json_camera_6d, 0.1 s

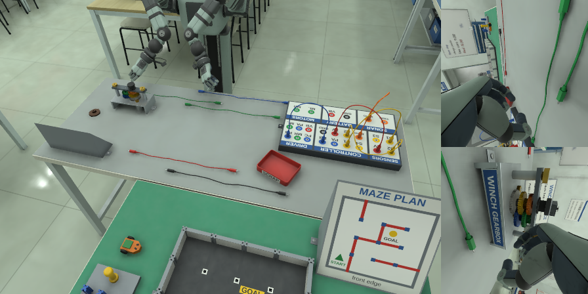R -441 -348 1515, -60 39 70, -28 71 -65, 14, tips 15 21 90, 14 58 91, 6 36 62, -8 34 55. L -19 -278 1405, 69 61 39, 27 -72 64, 15, tips 14 -20 90, 14 -58 92, 5 -36 62, -9 -34 56. Base. Camera 925, -5 -68 -73
{"right": {"position": [-0.441, -0.348, 1.515], "rotation": [0.749, 0.584, 0.313, -0.283, 0.709, -0.646], "gripper": 0.014, "thumb": [0.015, 0.021, 0.090], "index": [0.014, 0.058, 0.091], "middle": [0.006, 0.036, 0.062], "ring": [-0.008, 0.034, 0.055]}, "left": {"position": [-0.019, -0.278, 1.405], "rotation": [-0.671, 0.339, 0.659, 0.271, -0.715, 0.644], "gripper": 0.015, "thumb": [0.014, -0.020, 0.090], "index": [0.014, -0.058, 0.092], "middle": [0.005, -0.036, 0.062], "ring": [-0.009, -0.034, 0.056]}, "base": [0.000, 0.000, 0.000]}

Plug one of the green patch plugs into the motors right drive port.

{"right": {"position": [-0.440, -0.327, 1.538], "rotation": [0.727, 0.598, 0.338, -0.283, 0.710, -0.645], "gripper": 0.015, "thumb": [0.015, 0.020, 0.090], "index": [0.014, 0.058, 0.091], "middle": [0.006, 0.036, 0.063], "ring": [-0.008, 0.034, 0.055]}, "left": {"position": [-0.017, -0.253, 1.431], "rotation": [-0.651, 0.356, 0.671, 0.277, -0.711, 0.646], "gripper": 0.015, "thumb": [0.014, -0.020, 0.090], "index": [0.014, -0.059, 0.092], "middle": [0.005, -0.036, 0.062], "ring": [-0.009, -0.034, 0.056]}, "base": [0.000, 0.000, 0.000]}
